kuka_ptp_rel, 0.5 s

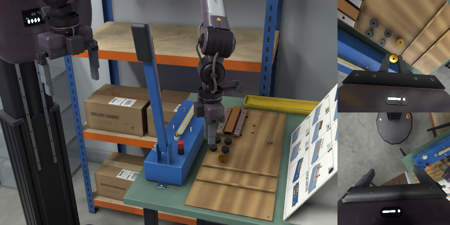R joints 151 12 -119 139 -37 31 -145, 267 -32 325, 0 0 -100, 0 100 0, 110. L joints 84 64 -117 107 -59 -12 9, 392 310 77, 0 0 -100, 85 -52 1, 22. Torso joints 834. Base. Camera 1037 -448 676, -65 60 -46, 69 72 -3

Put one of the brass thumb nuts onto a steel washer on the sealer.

R: PTP_REL {A1 0.24, A2 0.22, A3 0.13, A4 0.02, A5 -0.05, A6 0.34, A7 -0.01}
L: PTP_REL {A1 1.34, A2 4.52, A3 6.14, A4 9.19, A5 -8.66, A6 -0.57, A7 63.50}
L: GRIP(13.3)
SET_torso({t1 -1.7})
